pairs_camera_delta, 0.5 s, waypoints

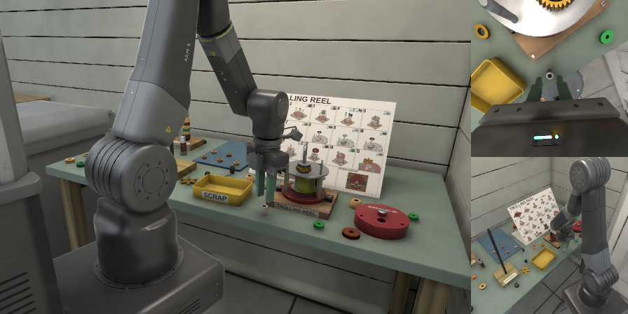R 75 94 819, -2 94 33, 56 28 -78, 29. Base. Camera 417, 2 -94 -33

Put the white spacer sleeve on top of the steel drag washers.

position x=+0 y=+30 z=+11 rotation rx=+0.0 ry=-0.1 rz=-0.1 | base forward=+0 left=+0 turn_left=+0.0
